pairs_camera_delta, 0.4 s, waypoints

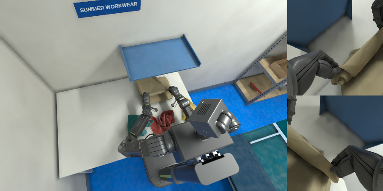R 222 -50 1306, -33 -19 92, -29 -91 -29, 1, tips 10 29 104, 17 43 106, 3 43 108, -11 39 103, -23 40 92. L 23 -4 1268, -9 -25 96, 2 97 25, 0, tips 17 -35 104, 19 -47 107, 3 -41 106, -9 -37 99, -23 -40 91. Base. Camera 1214, 6 -47 -88

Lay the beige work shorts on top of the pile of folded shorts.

R: position x=+8 y=+37 z=+8 rotation rx=-3.2 ry=+1.7 rz=-0.1 grip=-1 thumb thumb_x=+9 thumb_y=+42 thumb_z=-29 index index_x=-2 index_y=-27 index_z=-16 middle middle_x=+2 middle_y=-18 middle_z=-11 ring ring_x=+0 ring_y=-1 ring_z=-1 little little_x=+0 little_y=+0 little_z=+0 | L: position x=+7 y=+38 z=+8 rotation rx=-3.4 ry=+0.6 rz=+1.0 thumb thumb_x=+2 thumb_y=-40 thumb_z=-30 index index_x=-5 index_y=+32 index_z=-18 middle middle_x=+1 middle_y=+12 middle_z=-8 ring ring_x=+0 ring_y=+0 ring_z=+0 little little_x=+0 little_y=+0 little_z=+1 | base forward=+0 left=+0 turn_left=+0.0
